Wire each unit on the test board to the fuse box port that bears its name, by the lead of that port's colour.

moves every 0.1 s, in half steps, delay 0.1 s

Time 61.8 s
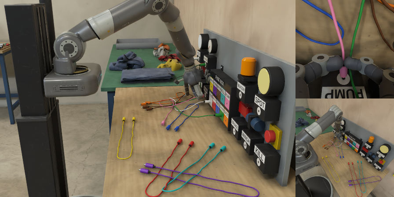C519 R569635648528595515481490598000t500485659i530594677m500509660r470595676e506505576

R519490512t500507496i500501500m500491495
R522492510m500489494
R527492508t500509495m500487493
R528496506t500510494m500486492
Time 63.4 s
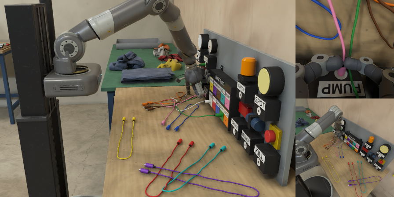C519 R570633650528595516481490598000t500485659i530595677m500508659r470595676e506505577

R495498502t500500497i500520488m500502498r500519489
R493494502t500495499i500521487m500510500r500522486
R494488500t500494499i500519487m500511501
R492474499i500513490r500512491e494486487
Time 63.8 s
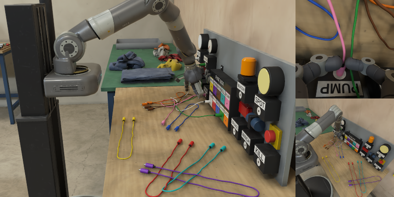C519 R569633650528595516480489597008t500482658i530614666m500513659r470613665e506504577

R488462498i500509493m500504501
R475444497498500499500t500499500m500501500r500506496
R463426497496502499500r500504497
R452408497492506499500
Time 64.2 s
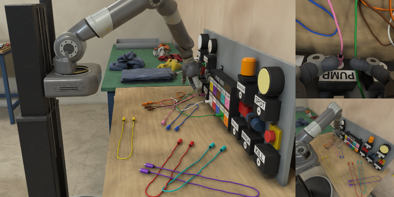C519 R564621650529594515481491598017t500479658i530625657m500519660r470624657e501495574

R446398497487510500500t500501500
R443396498481514499500
R442400500477516500500
R443402498472518500500
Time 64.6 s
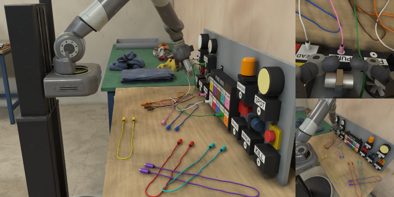C519 R552598649532595500490503599016t500479657i530625657m500519660r470625657e486479578

R444408496470522499500e449466539
R445426488478530500500
R443448474489540502500
R447478454497548501500
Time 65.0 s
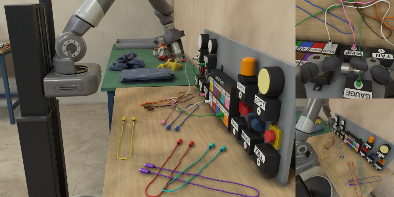C519 R542583646530594481507517598016t500479657i530625657m500519660r470625657e478473583

R454504442504554500500
R460518436505556498500
R463524435505556498500
R465528433505556498500
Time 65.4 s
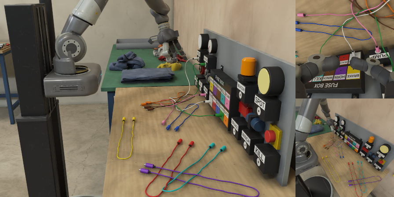C519 R530585632521594473551513585016t500479657i530625657m500519660r470625657e470467580

R468530432506554496500
R475534431506554496500
R479536430504554495500
R485540432504554495500
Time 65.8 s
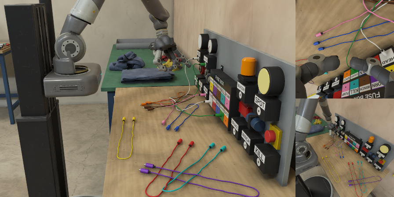C519 R524592617513595470581507558016t500479657i530625657m500519660r470625657e468465576

R489542432502554494500
R492544431502552494500
R491548433503552493500e517508483
R491552433501552492500
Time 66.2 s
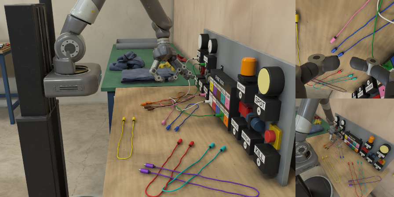C519 R522602602505595468598502520016t500479657i530625657m500519660r470625657e471466573

R491554433498550493500
R491558439498546493500
R491562445500542494500
R492560454500532496500
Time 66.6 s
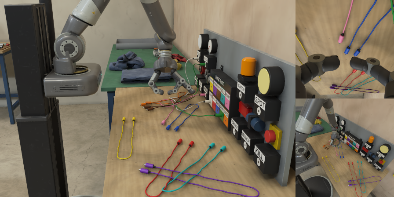C519 R520615588498594467599497484016t500479657i530625657m500519660r470625657e477470572

R494556466499522497500
R496546482499510497500
R497536492
R499518497
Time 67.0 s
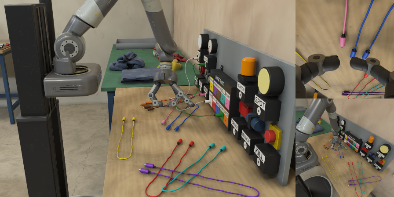C519 R519626583496594467596495474016t500479657i530625657m500519660r470625657e483475573

hold
R500500500
hold
R500502500500502500500
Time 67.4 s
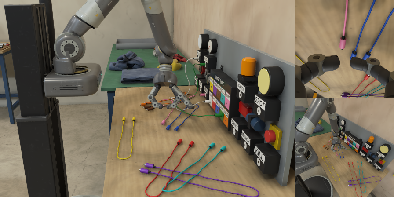C519 R519626583496594467597495474016t500479657i530625657m500519660r470625657e484476574

R502516501500506500500
R501532503500508500500
R503548503500508500500
R503556503500506500500e538540508
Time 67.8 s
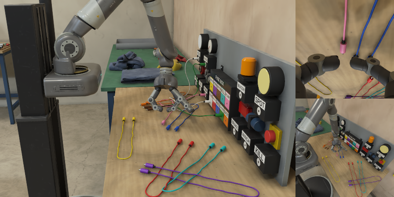C519 R519633583494594467595495469016t500479657i530625657m500519660r470625657e488480576

R501554503e534538506
R500544500503502499500e524528509
R500530500
R498518499
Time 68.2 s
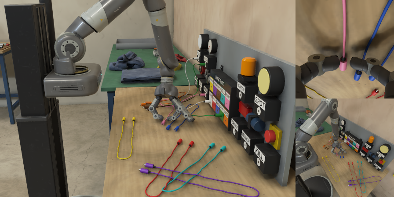C519 R519643584493594468594496467016t500479657i530625657m500519660r470625657e495487577

R501508498
hold
Rt500499501
hold
Rt500503501m500496500
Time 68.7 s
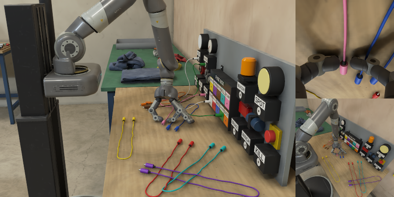C519 R519643584494595468594496467016t500480657i530625657m500519660r470625657e495488577

Rt500504501
Rm500495500
Rt500503501m500495500
Rt500503501m500495500
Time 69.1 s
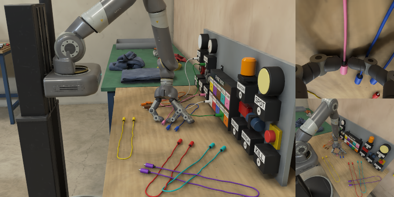C519 R519644584494595468594496467008t500483657i530625657m500514660r470625657e495488577

Rt500499501m500500501
R501504498t500501499i500498501m500495497r500498502
Rt500505497i500495505m500490494r500494505
R501500498t500508496i500493506m500486491r500492506
